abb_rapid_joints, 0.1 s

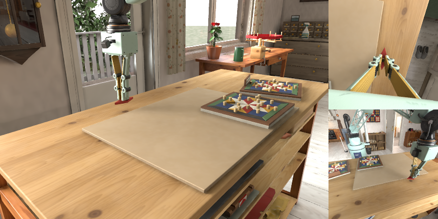R joints -29 60 55 0 65 -62, 929 507 905, 1 0 -100, 100 3 1, 11. Torso joints 84. Camera 152 1122 1198, 63 -70 -35, -75 -67 -2
MoveAbsJ [-29.4,59.7,55.1,0.0,64.8,-62.2], vmax, fine, tool0;
g_MoveTo 10.6;
Set_torso [84.1];

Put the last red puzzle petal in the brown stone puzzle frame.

MoveAbsJ [-28.8,54.8,63.7,0.2,61.4,-56.7], vmax, fine, tool0;
g_MoveTo 0.0;
